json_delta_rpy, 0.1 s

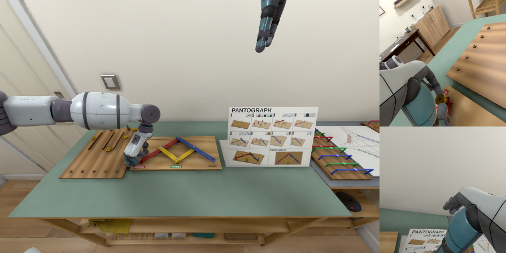R 689 -14 528, 0 0 -100, 99 -11 0, 119, tips 21 -14 152, 30 130 154, 6 130 155. L 481 395 37, 2 0 -100, 99 -10 2, 8, tips 25 -37 132, 27 -77 134, 9 -55 79. Base. Camera 210 30 570, 72 27 -63, 35 -94 0

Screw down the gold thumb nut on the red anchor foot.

{"left": {"position": {"x": -0.3, "y": 0.2, "z": -0.6}, "rotation": {"roll": 0.3, "pitch": 0.1, "yaw": -5.3}, "grip": 0.00}}
